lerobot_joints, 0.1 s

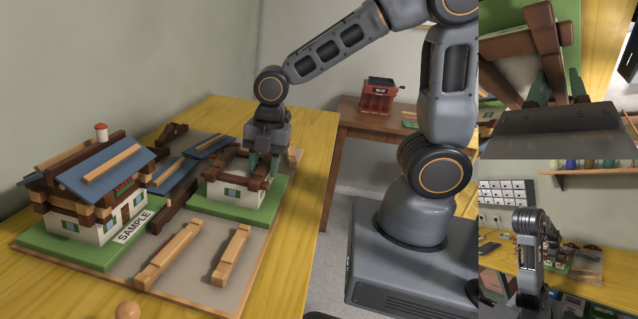R joints -8 3 125 0 51 98, 397 46 943, 0 0 -100, -100 -1 0, 37. Torso joints 438. Base. Camera 254 710 1289, 26 -86 -44, -95 -32 6
{"j1.pos": -7.9, "j2.pos": 3.3, "j3.pos": 125.3, "j4.pos": -0.2, "j5.pos": 51.4, "j6.pos": 97.6, "grip.pos": 39, "t1.pos": 438.4, "forward.pos": 0.0, "left.pos": 0.0, "turn_left.pos": 0.0}

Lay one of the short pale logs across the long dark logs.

{"j1.pos": -7.7, "j2.pos": 2.6, "j3.pos": 125.0, "j4.pos": -0.2, "j5.pos": 52.4, "j6.pos": 97.4, "grip.pos": 39, "t1.pos": 438.5, "forward.pos": 0.0, "left.pos": 0.0, "turn_left.pos": 0.0}
